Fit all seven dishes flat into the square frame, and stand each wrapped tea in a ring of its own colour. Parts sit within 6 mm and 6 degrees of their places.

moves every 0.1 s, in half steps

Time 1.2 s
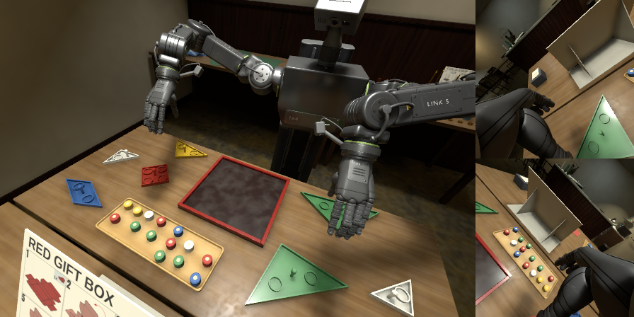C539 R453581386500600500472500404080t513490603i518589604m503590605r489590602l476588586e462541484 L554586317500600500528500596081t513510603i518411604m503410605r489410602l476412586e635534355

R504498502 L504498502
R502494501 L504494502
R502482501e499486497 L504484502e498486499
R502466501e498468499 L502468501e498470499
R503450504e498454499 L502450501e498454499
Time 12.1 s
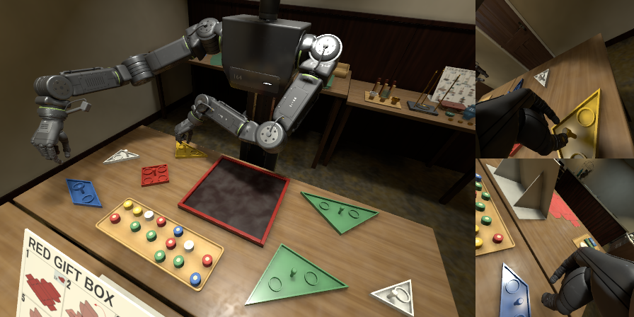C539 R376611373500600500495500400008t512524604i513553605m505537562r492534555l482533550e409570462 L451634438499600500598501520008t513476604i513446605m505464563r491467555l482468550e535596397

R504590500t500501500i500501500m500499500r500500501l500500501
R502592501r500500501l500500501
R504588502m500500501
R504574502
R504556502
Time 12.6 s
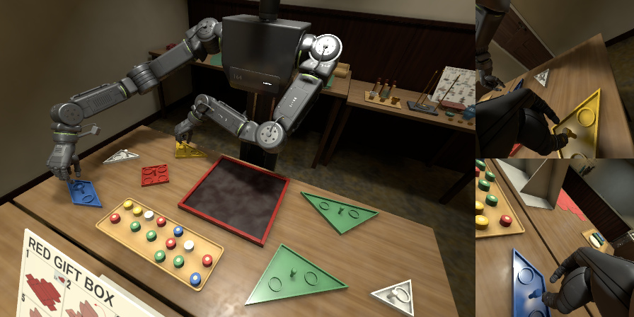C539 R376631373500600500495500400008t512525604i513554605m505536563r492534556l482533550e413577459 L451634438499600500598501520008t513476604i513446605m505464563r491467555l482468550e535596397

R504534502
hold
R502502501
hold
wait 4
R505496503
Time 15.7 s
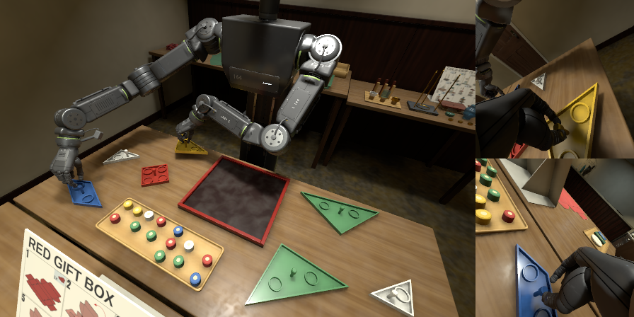C539 R376634373500600500495500400008t512525604i513554605m505536563r492534556l482533550e414579458 L453632436500600500600500510001t513470604i514450605m505463557r492467551l482467546e539597394

L553472472502568496500m500500497r500500498l500499498
L557486469504572497500
R502498501 L558494470504574497500e538444425
L560496471502574496500m500499499r500499499l500499499
L559498468502574496500
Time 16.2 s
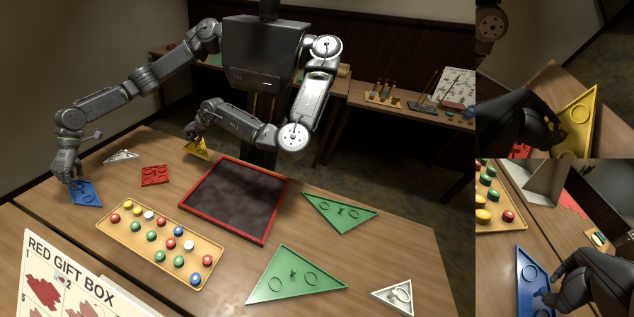C539 R376634373500600500495500400008t512525604i513554605m505536563r492534556l482533550e414579458 L466628430503600500588498452001t513470604i514450605m505463554r492467548l482466544e547586377

L559498468502574496500
L559498468502574496500
L558498470502574496500m500500499r500499499
L560498471500574496500
L558498470499574497500
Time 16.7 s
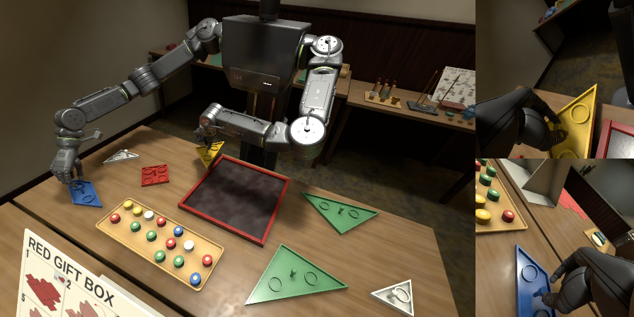C539 R376634373500600500495500400008t512525604i513554605m505536563r492534556l482533550e414579458 L479628423505600498548496412001t513470604i514450605m505462553r492465547l482465543e552577369

L560498471499574497500
L560498471499574497500r499499500e491458482
L560500471497574496500e480438477
L558504470497574496500e475432479
L553512472497570496500e471440486
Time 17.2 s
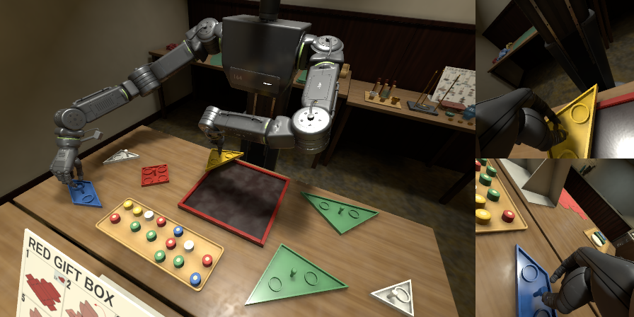C539 R376634373500600500495500400008t512525604i513554605m505536563r492534556l482533550e414579458 L492628416504600494492494400001t513470604i514450605m506462552r491464547l482465543e550567365

L547516476499562497500e468448493
L535516483499546497500e475464497
L522510491499528497500
L512504497
L507500499498506499500
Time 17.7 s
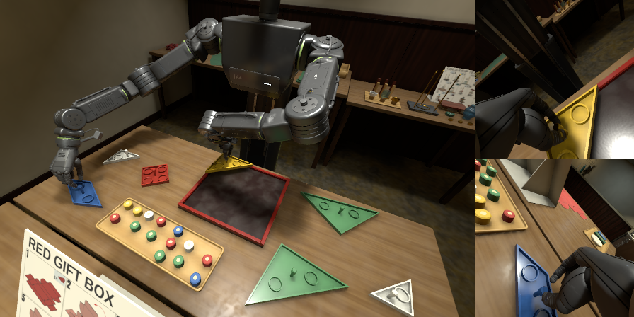C539 R376634373500600500495500400008t512525604i513554605m505536563r492534556l482533550e414579458 L498631412503600492461494408001t513470604i514450605m506462552r491464547l482465543e546560364

hold
hold
hold
R502504501 L502500501501498498500
R502510501 L502502501502496496500e493494501
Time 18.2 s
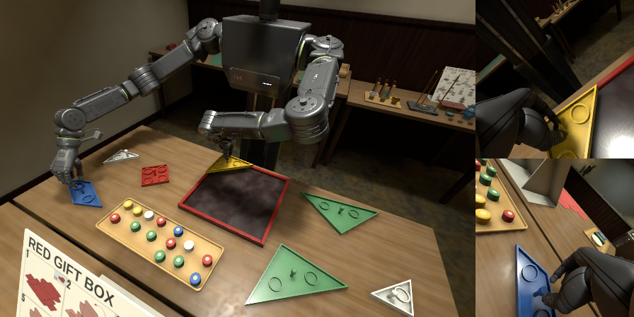C539 R376634373500600500495500400008t512525604i513554605m505536563r492534556l482533550e414579458 L498631412503600492460494409001t513470604i514450605m506462552r491464547l482465543e546560364

R502520501 L502506501502496496500e488492503
R502526501t500502500i500498500 L500508500502498496500e488492503
R504526502t500504500i500495500 L502512501e489498504
R504518502 L502516501e491504505
Rt500504500i500495500 L504518502
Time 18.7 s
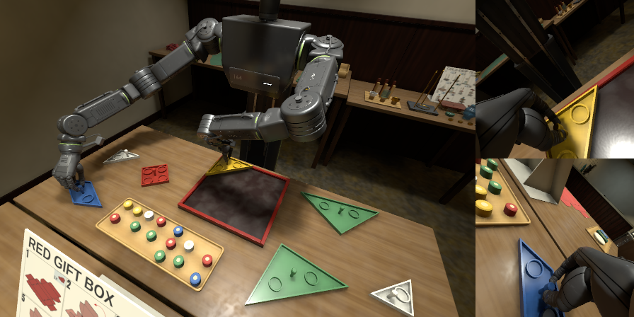C539 R376640373500600500495500400004t512528604i513551606m505536563r492534556l482533550e416580456 L498634412506600493461496408001t513470604i514450605m506462552r491464547l482465543e544559365

Rt500501500i500498499 L503518504
Rt501504499i501494498m500500499r500500499l500500499 L502516505
Rt501508497i502490496m500500497r500500498l500500498 L499512506t502489496
Rt501511496i502488496r500500497l501500498 L499506506
Rm500500497l501500498
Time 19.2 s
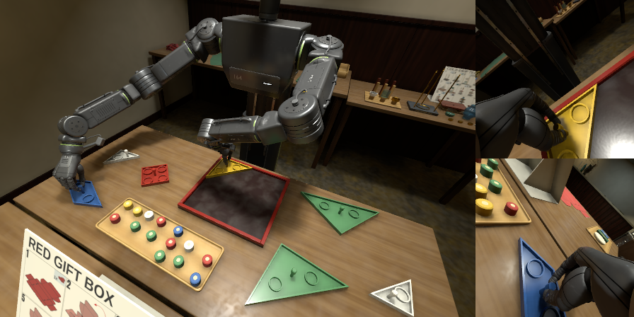C539 R376640373500600500495500400002t513528604i513549605m505537561r492533554l482533549e416581456 L498637413506600493461496408002t513470604i514450605m506462552r491464547l482465543e543561366

Rm500500497r500500498l501500498 L503498504
Rr500500498
Rm500500497r500500498l500500498
hold
Rm500500497r500500498l500500498
R504496502 L502500501t502491498i501507498
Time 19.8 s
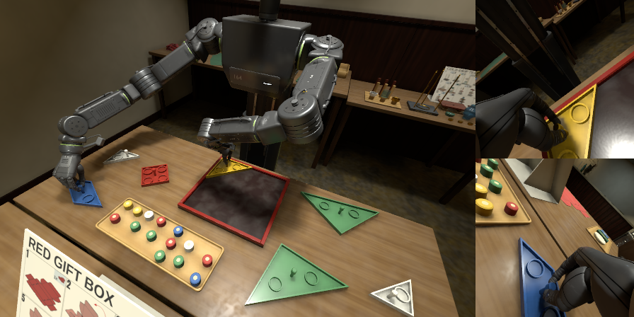C539 R376640373500600500495500400002t513528604i513549605m505537556r492533551l482533546e416581456 L498637413506600493461496408002t513470604i514450605m506462552r491464547l482465543e543561366

R508482502m500500498r500500498l500501498 Lt500497499i500502499
R514466502 L502498501t500501500i500499500
R539442507500496500500 L504496502t500501500i500499500
R569426513500494500500m500501498r500501499l500501499 L504494502t500502500i500499500
R606436519500490500500 L504480502t500502500i500498500
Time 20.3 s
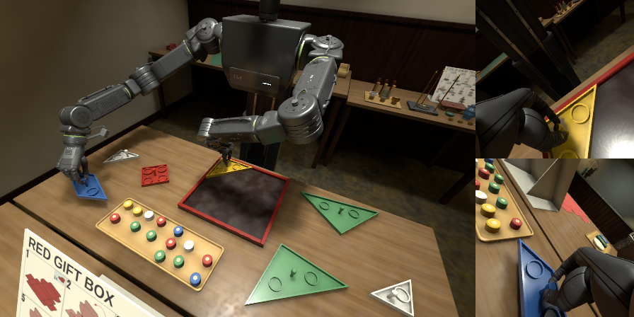C539 R381632373500600500496500400002t513528604i513549605m505537554r492533548l482534543e413580463 L498637413506600493461496408005t513472604i514448605m506462552r491464547l482465543e543561366

R633458523500488500500 L504466502500498500500i500499500
R651478528499488497500 L506464492500494500500t500502500m500500502r500500501l500500501
R655490527499488497500r499501499l500501500 L512472479500486500500m500500505
R658496526501486498500 L527486448502470501500i499500500m500500506r500501505l501502504
R658498526501486498500 L539494419502454501500t499501500m500502504r500501503l500501503e592482469
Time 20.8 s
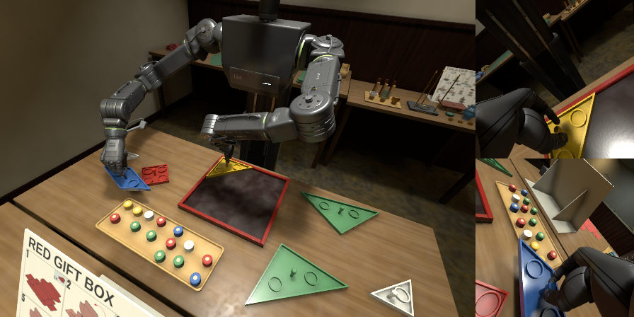C539 R416627380499600500506500400002t513528604i513549605m505538552r491535547l482535543e413582477 L501631408507600494473496404007t513475604i513447605m506463558r491465550l482467546e548558362

R660498527501486498500 L553498388501440503500i499499500m500501504
R658496526499488497500t502511496r500501500 L562498370501432503500m500501503r501502503l500500501
R658496526501488498500 L566500361501428503500l501500501
R657496528501488498500 L567500359501426503500m500500502l501500501e626488500
R657498528500486500500 L569500360501428503500r500499502l501501503e617486509
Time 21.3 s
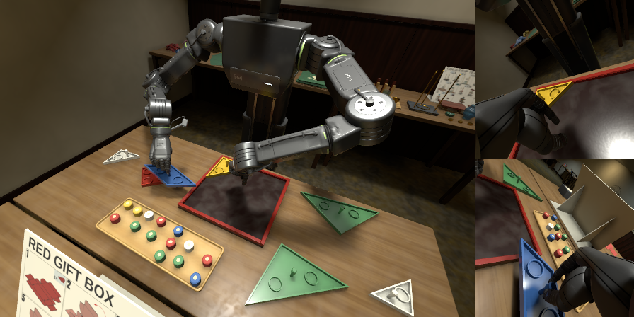C539 R451627385499600500516500401002t513529604i513549605m505538552r491536547l482535543e418589478 L514631378506600500527498404008t512475604i513445605m506464561r492467554l482467548e578554358

R653498527498486499500 L567500359498428504500m500499501e601490515
R653498527500486500500 L567500359498428504500e586498519
R653496527501488498500 L567500359498426504500e571496518
R653498528501488498500e557542450 L567498359498426504500
R653498528501488498500e560536444 L566498361496428503500
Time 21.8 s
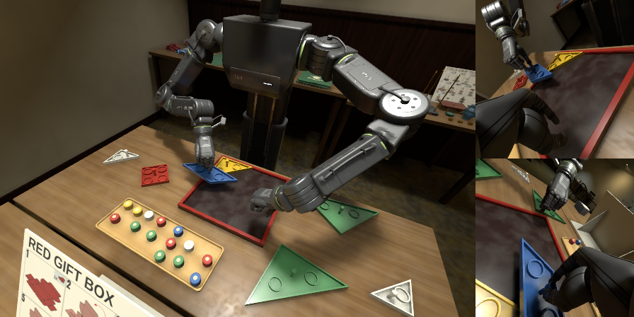C539 R482627391500600500524500403002t513529604i513549605m505538552r491536547l482535543e431601471 L528631349503600502571500430008t512475604i513445605m506463562r492466555l482468550e597553362

R653496528500486500500e556522429 L564500360496428503500
R655496527499486497500e526484386 L564502362495428502500
R651502528499488497500e509446347 L560510369495428502500
R638514526501488498500e516424332 L554514382496434500500
R610520524502490501500e534440368 L541516409497448501500
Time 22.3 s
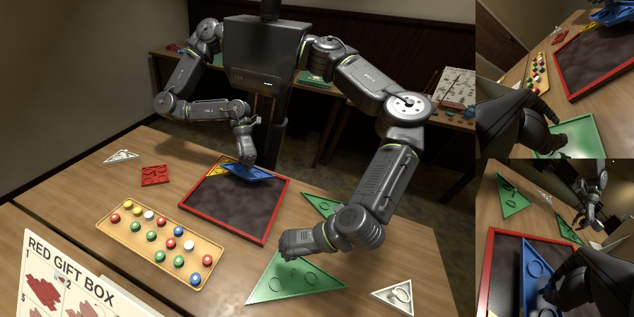C539 R520628397500600499535499406002t513529604i513549605m505538552r491536547l482535543e439597444 L543633316500600501598500482008t512475604i513445605m506463562r492466555l482468550e601555364

R584520520502492501500e545466415 L527514440497464501500
R551514513501494498500e533488458 L511508472497480501500
R524506509
hold
Rt500510497 L496498503498500499500
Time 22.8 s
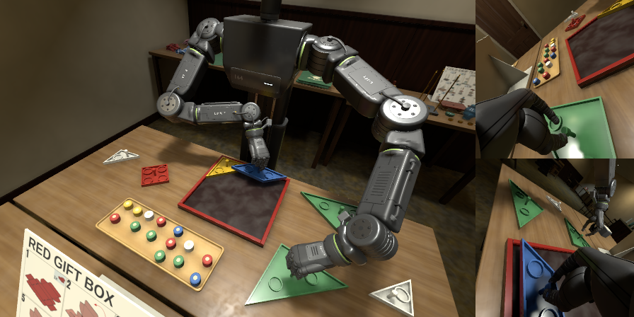C539 R529631399500600500538500407002t513529604i513549605m505538552r491536547l482535543e445593433 L546635310499600501600501495008t512475604i513445605m506463562r492466555l482468550e600557364

hold
hold
hold
hold
hold
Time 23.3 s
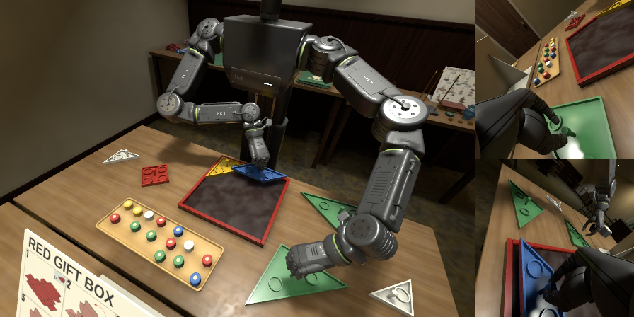C539 R529631399500600500538500407002t513529604i513549605m505538552r491536547l482535543e445593433 L546635310500600500600500495008t512475604i513445605m506463562r492466555l482468550e600557364

R496500503 L496496505
R496500505 L495496506
hold
hold
R499498502
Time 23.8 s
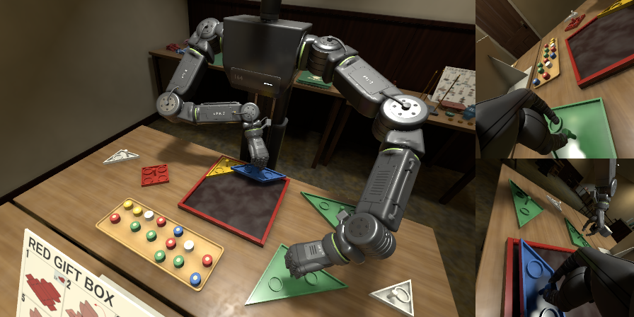C539 R528631399500600500538500407002t513529604i513549605m505538552r491536547l482535543e444593434 L545634310500600500600500495008t512475604i513445605m506463562r492466555l482468550e600557364

hold
hold
L499502502
R498500504498498499500 L497508501
R498504504496496498500 L497518501
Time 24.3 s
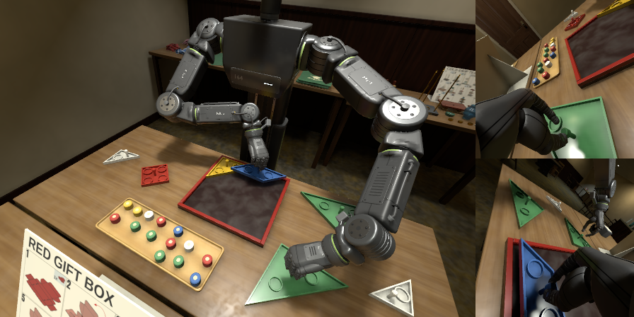C539 R528631399500600499538499408002t513529604i513549605m505538552r491536547l482535543e444593434 L545635310499600500600501495008t512475604i513445605m506463562r492466555l482468550e600557364

R498508504495494497500 L499526502t500499500i500501500
R499512502495496497500 L499526502t500495500i500505500
R499514502 L499520502
R498518504 Lt500495500i500505500
R498520504 Lt500501500i500504500
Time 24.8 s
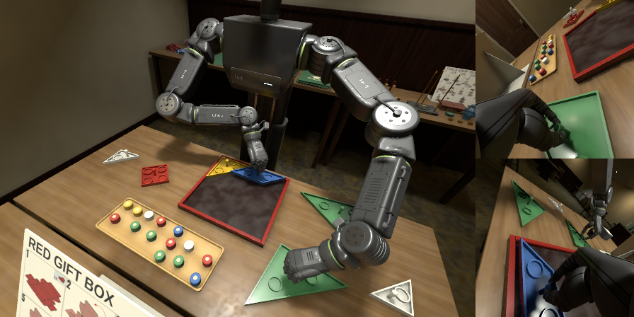C539 R528635399502600497540496409002t513528604i513549605m505538552r491536547l482535543e443594436 L545640310499600500600501495003t512472605i513449606m506463562r492466555l482468550e597561364

R499518506 Lt501495498i501505498l500500499
R503512508500502500500 Lt501491497i501509497m500500498r500500498l500500498
R503506508 L501500503t501486496i502511496m500500497
Lt501487496r500500497l501500498
R500500504 Li502511496m500500497l501500498
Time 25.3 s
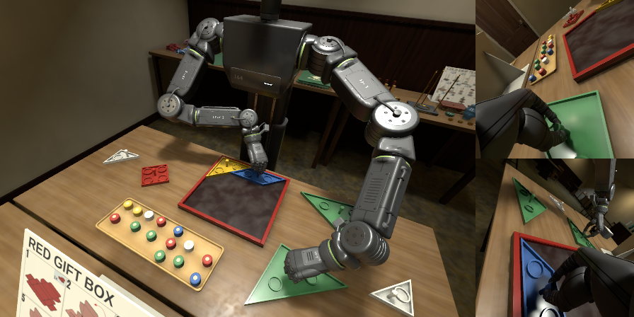C539 R529637400501600497539497408002t513529604i513549605m505538552r491536547l482535543e444595437 L545640310499600500600501495001t513471604i513450605m506463560r492466553l483468548e597561364

Lr500500498
Lm500500497r500500498l500500498
hold
Lm500500497r499500498l500500498
hold
Lm500500498r500500498l500499498
hold
Lm500499498r500499498
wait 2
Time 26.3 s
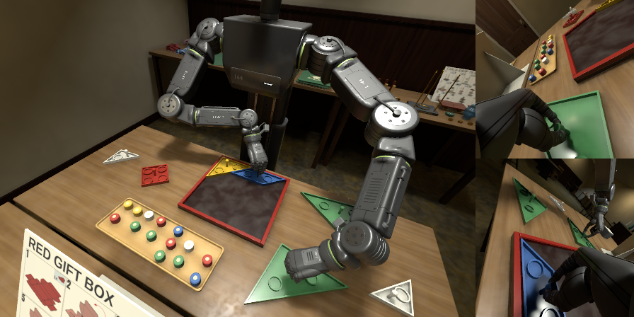C539 R529637400502600497539497408002t513529604i513549605m505538552r491536547l482535543e444595437 L545640310500600500600501495002t513471604i513451605m506462553r492466548l482466543e597561364

Rt501507498i501493498 L497484505
R501498503t500502500i500498500 L492468512498504499500
R500496504t500499500i500501500 L473442529498510499500
R500494504t500499500i500501500 L452426555500520500500
R498480504t500498500i500502500 L427432583500528500500e513456495
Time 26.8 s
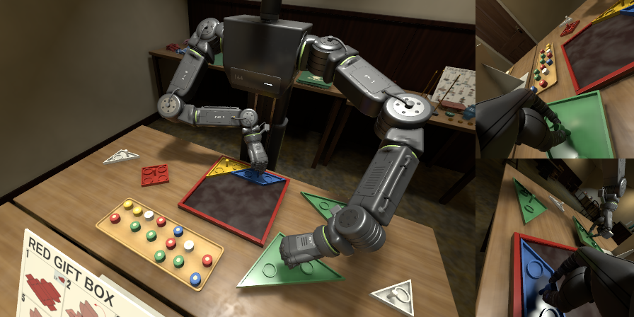C539 R529637400501600497539497408005t512527604i513551606m505538552r491536547l482535543e444595437 L541633314500600500599500489002t513471604i513451605m506462553r492466548l482466543e601556364

R494466504500502500500t500501500i500499500 L412454602500534500500e495468491
R474464508500508500500t500499500i500501500 L399476614500538500500e476480486
R448474511500518500500i499502500m500500502r500499502l500500501e459464489 L395490618502540501500e461492484
R414486519500530500500m500499506r500499503l500498504e430410460 L394496620502540501500e447498481
R381494523500540500500t500499500m500499504l500499503e417362443 L394500620502538501500e436502481
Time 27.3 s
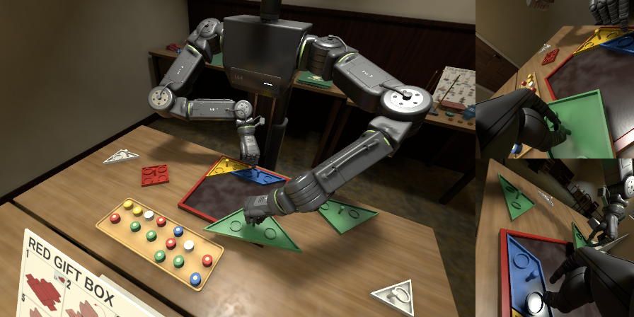C539 R519631402502600496528496404007t512526604i513553606m505537556r491535550l481534545e437588434 L517627341500600499591500459002t512471604i513451605m506462553r492466548l482466543e596551361

R357498525502546501500t500499500m500499506r500499505l501498504e413348459 L401506615500538500500e429508482
R348500527504548502500l501499503e416370495 L411514604500536500500e425514486
R344498530504548502500m500500504r500500504e414406541 L431514580500528500500e435516491
R346498531504548502500r500500502e410438581 L453510557502520501500e452514495
R346498531502548501500m500500502l500500501e413452607 L476504533
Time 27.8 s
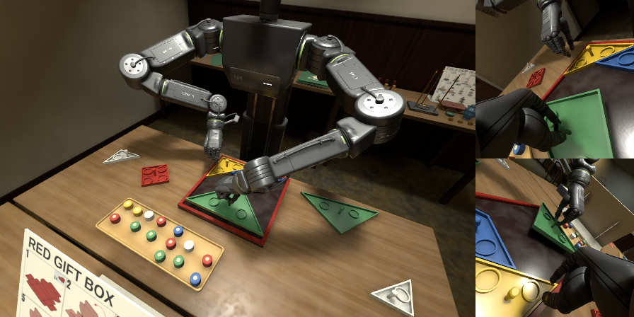C539 R488631407501600497495497400007t512525604i513554606m506536561r492534555l482533549e417563437 L501630358501600500580499440002t512471604i513451605m506462553r492466548l482466543e582553358

R346500531501548503500r500500501l500500501e422458622
R348500530501548503500e431462636
R348500530502548501500e447470648
R348500532502548501500e462468646
R346500531502548501500
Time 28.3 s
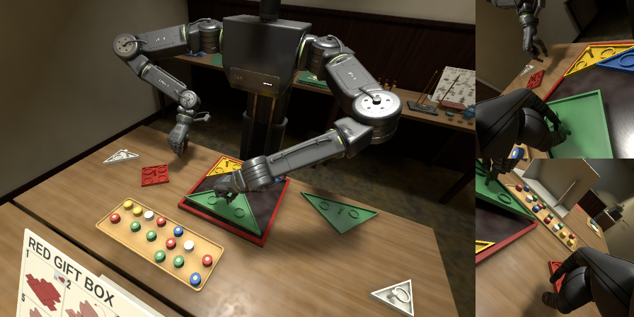C539 R450631414500600499456499410007t512525604i513554606m506536562r492534556l482533550e402555468 L500631360500600500579500439002t512471604i513451605m506462553r492466548l482466543e581553358

R348500530502548501500
R347500529502548501500
R349498528501548503500 Lt503488496r500499499l500499500
R349500528501548503500
R351504529499548502500
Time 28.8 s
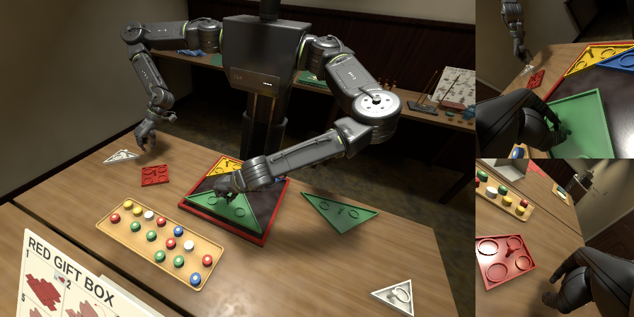C539 R419631420500600500429500430007t512525604i513554606m506536562r492534556l482533550e402548492 L500631360500600500579500439002t513471604i513451605m506462553r492465547l482466543e581553358

R358508528500546500500
R381514523500540500500
R410516517500532500500
R446512512501522503500
R475506506
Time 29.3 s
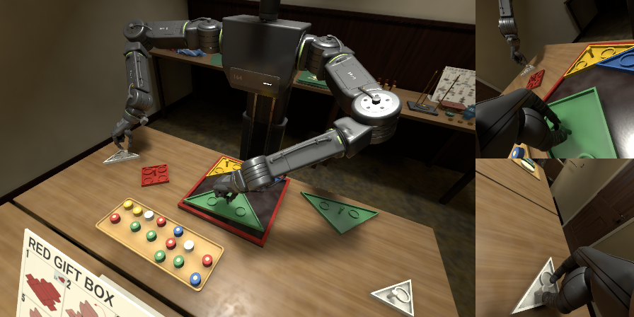C539 R393634424500600500411500454007t512525604i513554606m506536562r492534556l482533550e402547497 L500631360500600500579500439002t514471604i513451605m506462553r492465547l482466543e581553358

hold
Lt500488496r499499500l500499499
hold
R502498501
hold
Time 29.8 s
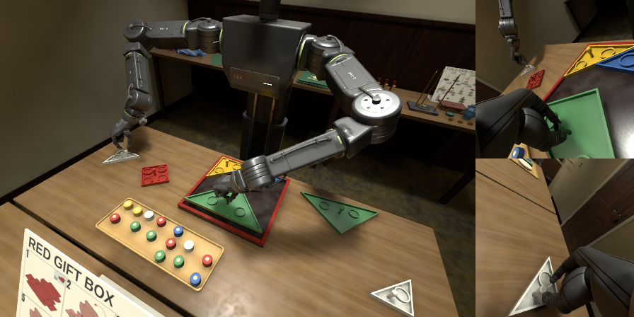C539 R393635424500600500411500455007t512525604i513554606m506536562r492534556l482533550e402547496 L500631360500600500579500439002t513471604i513451605m506462553r491464547l482465542e581553358

hold
hold
R504498500 L504498502
R507496499 L504498500
hold
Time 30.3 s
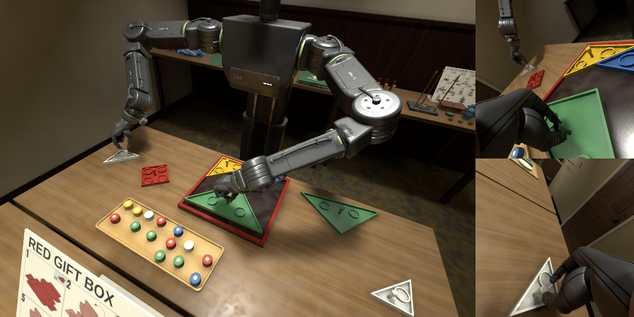C539 R393634424500600500411500455007t512525604i513554606m506536562r492534556l482533550e402547496 L500631360500600500579500439002t513471604i513451605m506462553r491464547l482465542e581553358

R504498500
hold
hold
R501504503 L504498502496500503500
R501512503 L504500502493500506500
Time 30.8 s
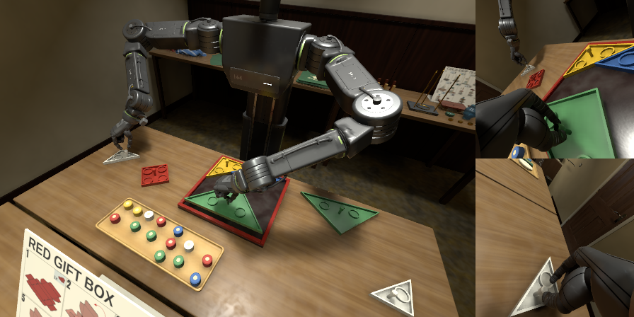C539 R393635424500600500411500455007t512525604i513554606m506536562r492534556l482533550e402547496 L500631360499600499579500439002t513471604i513451605m506462553r491464547l482465542e581553358

R501522503 L503504504492502507500
R502526501t500502500i500495499 L503508504491502509500
R502524501t500504500i501493499 L503514504
R502516501i501494500 L502518501
R501508503t501500500i500499500 L502520501
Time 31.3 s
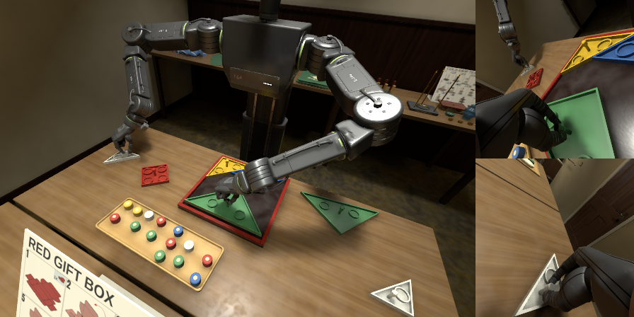C539 R393640424500600500411500455004t512527604i513549606m506536562r492534556l482533550e402549493 L500634360495600495578501438002t513471604i513451605m506462553r491464547l482465542e583555359

Rt501504499i501496499r500500499 L500518500
Rt501509497i501492496m500500498r500500497l500500498 L501514498
R504500502t501512496i502489495m500500497l501500498 L499510497
Ri502490496 L499504497
Ri502489497m500500497r500500498l501501498 L499500497
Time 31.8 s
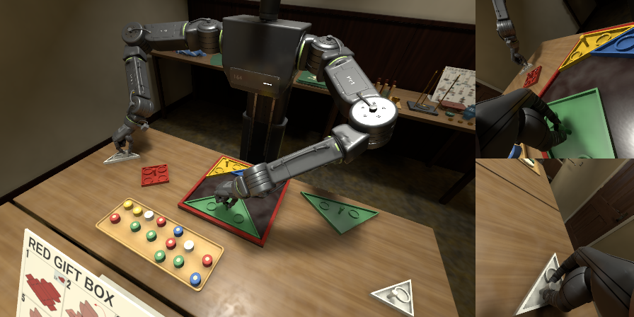C539 R393640424500600500411500455002t513528604i514549605m506536560r492534553l482533548e402549493 L500637359495600495578501438002t513471604i513451605m506462553r491464547l482465542e582558359

R502498501r500500498
Rt501510497i501489496m500500497r500500498l500500498 L503498499
hold
Rm500500497r500500498l500500498
hold
R502496501 L502500501t500492498i501509497
R502484501t501511497m500501498r500501498l500501499 Lt500497499i500503499
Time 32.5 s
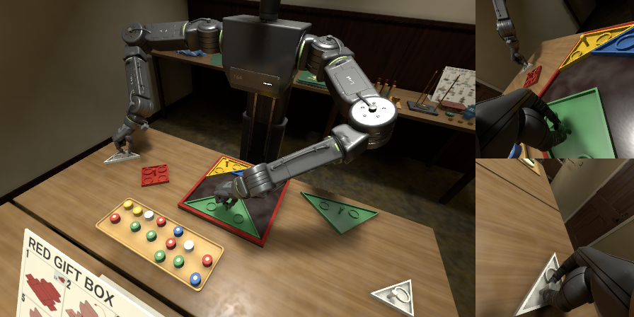C539 R393640424500600500411500455002t513528604i513548605m506537555r492534549l482534544e402549493 L500637359495600495578501438002t513471604i513450605m506462553r491464547l482465542e582558359

R504466500 L502498501t500501500i500499500
R517442497500492500500 L503496499t500501500
R532424493500480500500 L503494499t500502500i500498500
R565432484499462502500 L504480502t500502500i500498500
R595450477498446504500 L506468501500498500500
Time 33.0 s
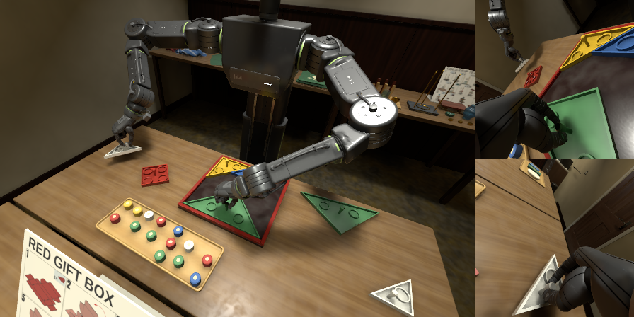C539 R398629423499600500416499445002t513528604i513549605m506538553r492535548l482535544e403546500 L500636359495600495578501438006t513473605i513447606m506462552r491464547l482465542e582557359

R618474470498436504500 L516466494500494500500t500502500i500498500m500500502r500500501l500500501e517474497
R632490465496430503500 L532472484502486501500m500501505r500500503l500501503e533472500
R639498464496426503500e489506457 L563484466502474501500m500502506r500501503l501502505
R641500465495426502500 L592492451503464499500m499501506r500502505l500501503
R642498463495426502500 L617498436501456498500r500501503l501502503
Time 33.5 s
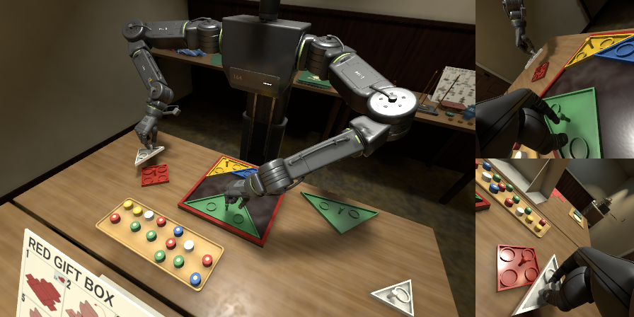C539 R423626416497600497451496413002t513528604i513549605m506538553r492535548l482535544e402547494 L507631355495600495585501447008t513475605i513445606m506464558r491465550l482466546e592552360

R641498465496426500500 L629500429501452498500m500499503r500499503l501501503
R641500465496426500500 L635500427503452499500m500500502r500500502e596488541
R641500465496426500500 L635498425503452499500m500500502
R639500464496426500500e504514389 L634498424503450499500r500500501l500500501
R639500464494426499500e511508379 L634500424504450497500r500500501
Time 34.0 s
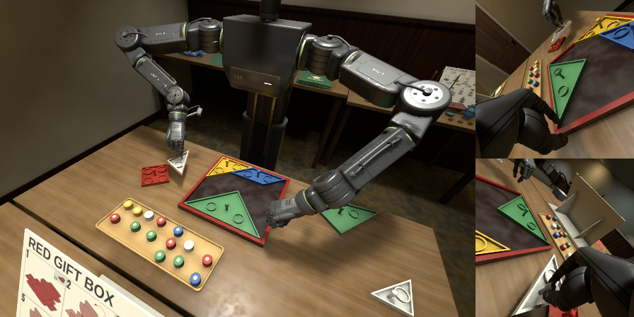C539 R457626407499600492512493401002t513528604i513549605m506538553r492535548l482535544e401551475 L539631336498600496599501485008t513475604i513445606m505464562r491466554l482467550e614549370

R638500466495426497500 L635500425504450497500
R638500466495426497500 L635500425501450498500r500501501
R639498464495426497500 L635498425501450498500
R637500463495426497500e561482354 L635498427501450498500
R634506464495426496500 L635498427503452499500
